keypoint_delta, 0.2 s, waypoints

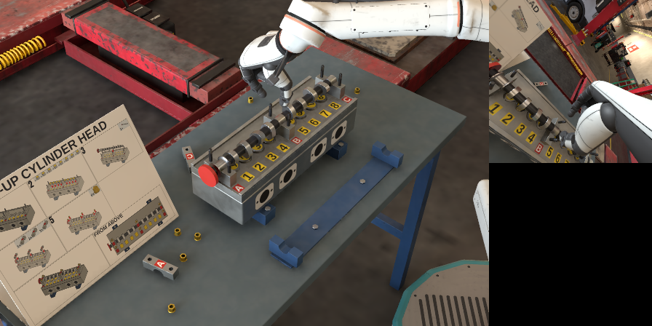R 64 925 1211, 24 95 18, -77 7 63, 23, tips 21 36 176, 22 98 178, 9 62 104, -14 58 93, -31 56 83. Base. Camera 1178, 0 68 73, 100 0 0

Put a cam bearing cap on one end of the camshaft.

R500500500496499502503499497t500500500i500500500m500500502r500499501l501500501 B500500500
